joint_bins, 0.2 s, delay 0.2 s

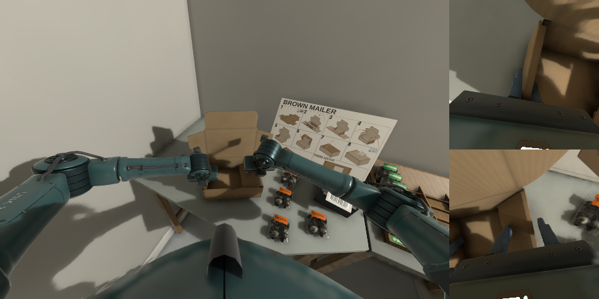R joints 50 32 -65 102 -144 84 -122, 512 -125 70, 42 1 -91, 3 -100 0, 55. L joints 68 26 -97 95 45 -71 82, 499 82 21, 39 1 -92, 5 -100 1, 9. Torso joints 428. Base. Head 0 43. Camera 111 0 561, 73 0 -68, 0 -100 0

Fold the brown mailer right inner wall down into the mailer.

124 128 125 125 124 121 129 116 128 128 128 128 128 128 128 16 128 128 128 128 128 128
